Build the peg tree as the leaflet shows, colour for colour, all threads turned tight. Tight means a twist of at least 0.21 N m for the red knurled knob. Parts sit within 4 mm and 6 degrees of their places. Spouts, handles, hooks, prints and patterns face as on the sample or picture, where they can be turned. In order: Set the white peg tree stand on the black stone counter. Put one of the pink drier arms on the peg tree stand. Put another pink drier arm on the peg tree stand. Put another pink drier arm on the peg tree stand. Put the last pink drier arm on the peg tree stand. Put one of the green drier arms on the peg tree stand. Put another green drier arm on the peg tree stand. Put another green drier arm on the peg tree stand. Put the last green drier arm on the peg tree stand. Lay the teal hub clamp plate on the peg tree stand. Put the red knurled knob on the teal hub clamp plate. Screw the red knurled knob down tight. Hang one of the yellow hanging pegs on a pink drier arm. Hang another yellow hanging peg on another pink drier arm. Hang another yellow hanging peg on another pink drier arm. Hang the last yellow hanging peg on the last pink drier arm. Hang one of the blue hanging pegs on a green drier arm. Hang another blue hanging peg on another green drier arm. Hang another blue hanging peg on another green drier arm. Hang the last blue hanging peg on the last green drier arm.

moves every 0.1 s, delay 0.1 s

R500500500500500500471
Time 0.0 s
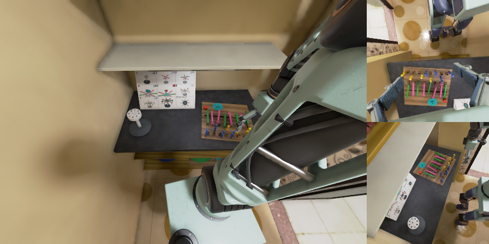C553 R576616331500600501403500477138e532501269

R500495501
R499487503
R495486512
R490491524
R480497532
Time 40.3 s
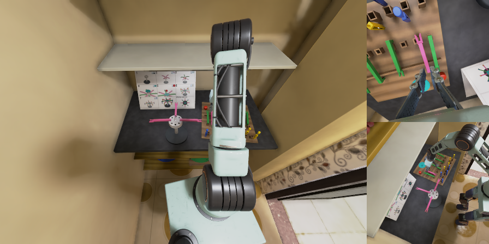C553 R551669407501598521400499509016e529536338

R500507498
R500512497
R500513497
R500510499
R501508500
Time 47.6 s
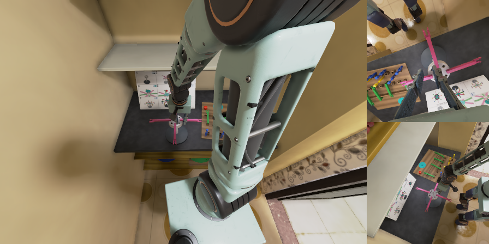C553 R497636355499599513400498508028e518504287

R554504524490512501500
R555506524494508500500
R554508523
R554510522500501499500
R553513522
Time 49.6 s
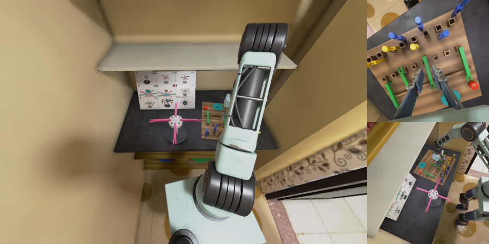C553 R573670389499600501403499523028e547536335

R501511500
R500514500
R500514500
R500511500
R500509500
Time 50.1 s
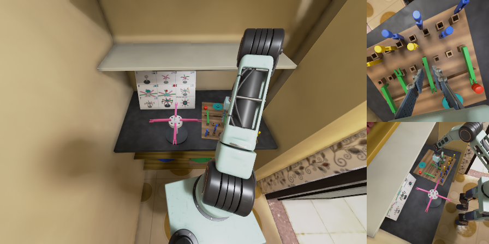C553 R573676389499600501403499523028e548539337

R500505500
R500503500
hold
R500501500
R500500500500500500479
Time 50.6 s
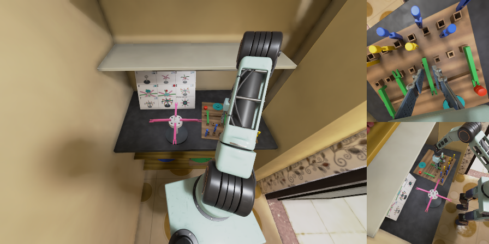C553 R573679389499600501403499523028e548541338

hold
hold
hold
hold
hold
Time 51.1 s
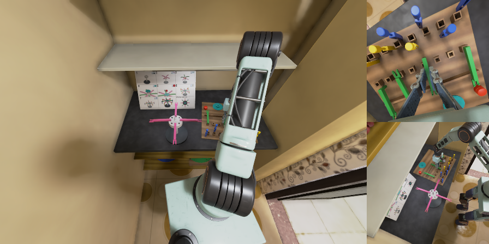C553 R573679389499600501403499523011e548541338

hold
R500500500500500500504
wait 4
R500490500
R500479500
R499469500
R495464499
R482462497500503500500
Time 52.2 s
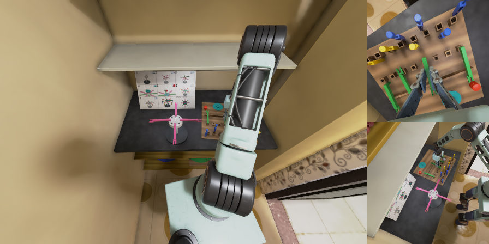C553 R573671389499600502403499523011e547536335

R469462495500507500500
R458463495499510500500
R452466494499511501500
R448469494499512501500
R448471493499512500500
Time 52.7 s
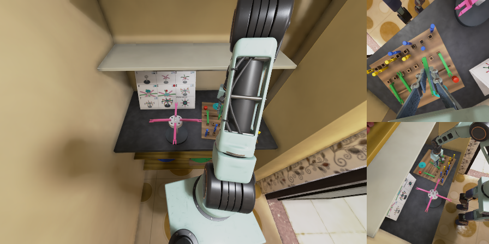C553 R555650386499600502407499536011e533522324

R447473493500512500500
R447474493500512500500
R445474493499513501500
R446477493499513501500
R448481493500511501500
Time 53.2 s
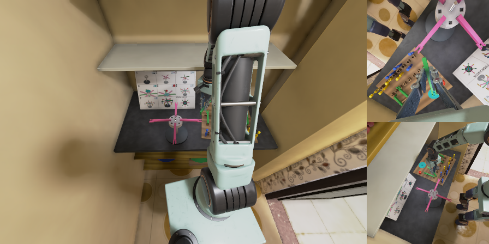C553 R523634381499600501419499559011e517512309

R450487493500510500500
R457498494500508500500
R465509496500505501500
R479516498
R490517499
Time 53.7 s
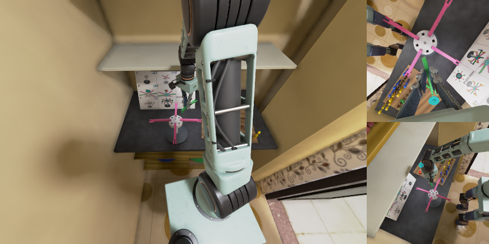C553 R501631378500600501428499569011e511512306

R497510500
R500503500500500500500
hold
hold
R500505500
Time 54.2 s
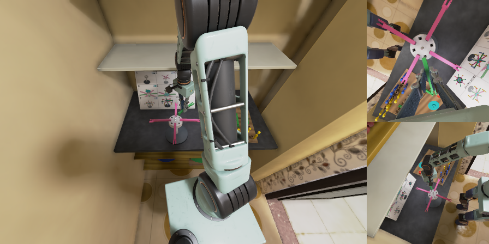C553 R498636377499600501428499570011e509513308

R499511500
R499512500
R499510501
R500508500
R500508500
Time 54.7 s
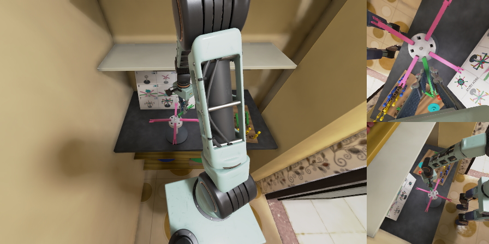C553 R498641378499600501428499570011e508515310

R500508500
R500507500
R500505499
hold
R500500500
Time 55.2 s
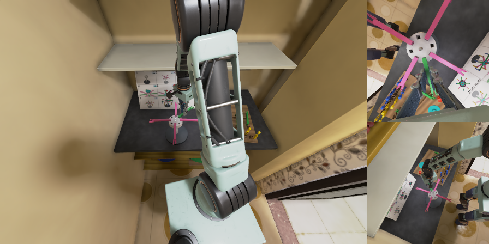C553 R498644377499600501428499570011e507516312

hold
R500500500500500500512
R500500500
hold
hold
hold
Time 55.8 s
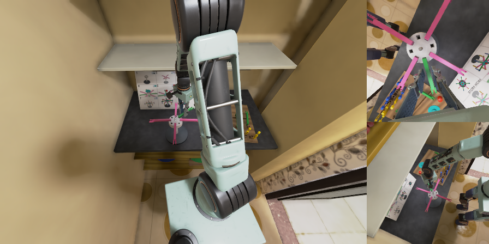C553 R498644377499600501428499570023e507516312

hold
R500489500
R502480501500500500505
R510479503500498500500
R522487507500495500500
R538498514500489500500
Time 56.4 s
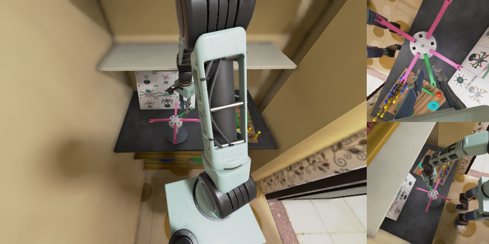C553 R501637379499600501427499568028e509514309

R550508518500482500500
R554521518500478500500
R552531518500477500500
R547538517501477499500
R543542515501478499500
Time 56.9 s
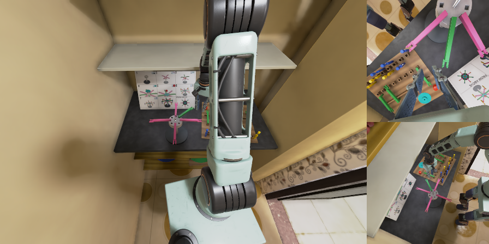C553 R527647388498600501407498538028e520519320

R536543512501480499500
R529541510501483500500
R517532506501490500500
R506523502501496499500
R500512501
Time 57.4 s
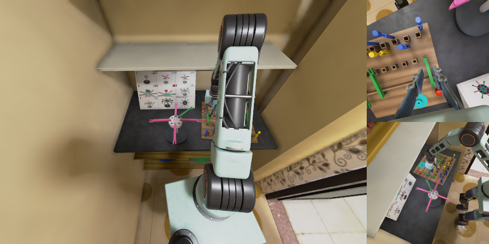C553 R542667394498600501401498510028e532532334

hold
R501500500500500500500
hold
hold
R499506499
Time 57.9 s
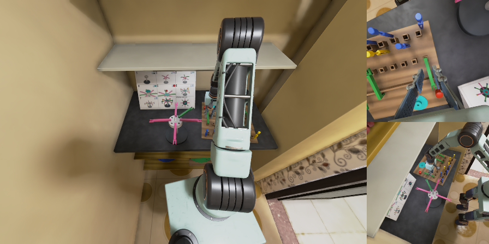C553 R543670394499600502400499509028e532534336

R499513497499500500500
R500516498
R500515499
R500512500
R500510500
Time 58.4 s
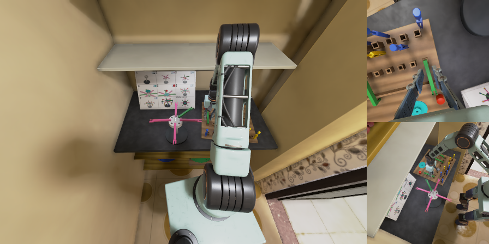C553 R542676393499600501400499509028e533537339

R500506500
R500504500
hold
hold
R500500500500500500479
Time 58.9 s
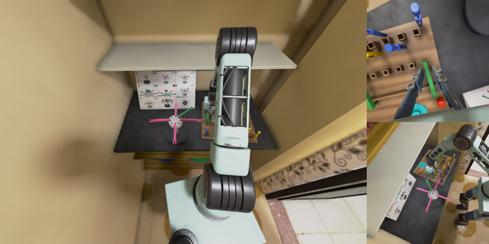C553 R542679393499600501400499509028e533540340

hold
hold
hold
hold
hold
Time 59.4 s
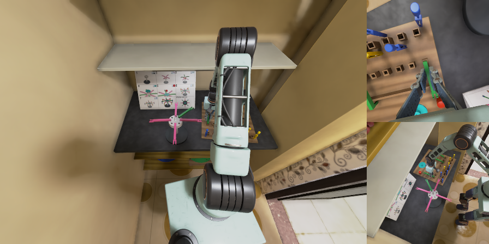C553 R542679393499600501400499509011e533540340

hold
R500500500500500500504
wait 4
R500490500
R499479500
R495470497500499500500
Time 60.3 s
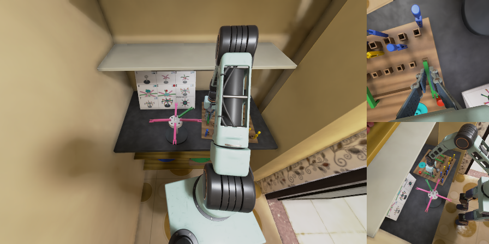C553 R542676393499600501400499509011e533539339

R488464495500496500500
R478459492500490500500
R470456489499485501500
R466455488499482500500
R463455487500481500500
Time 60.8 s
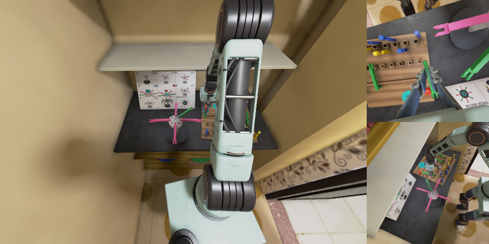C553 R532655389499600501400499492011e529525328

R461459486500481500500
R459460487499480500500
R455464487499480500500
R452470488499481500500
R448478489500481500500
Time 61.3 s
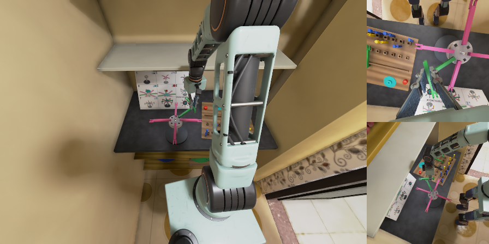C553 R509633381499600501410500456011e522513311

R445486491500481501500
R445494491499482500500
R449501492500485500500
R459508494500490501500
R473513496500495501500
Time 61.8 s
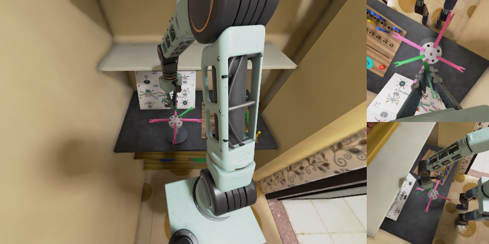C553 R481628376499600501429500430011e515512308

R488517499
R496518500
R500511500
R500504500
hold
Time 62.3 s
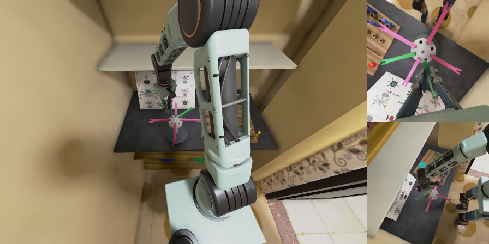C553 R476636375499600501430500428011e511515312

hold
R500506500
R500511500
R500512500
R500510500
R500509500
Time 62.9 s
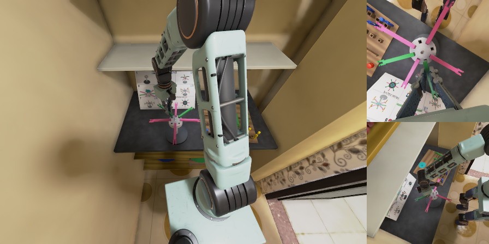C553 R476639375499600501430500428011e511516314

R500508500
R500508500
R500508500
hold
hold
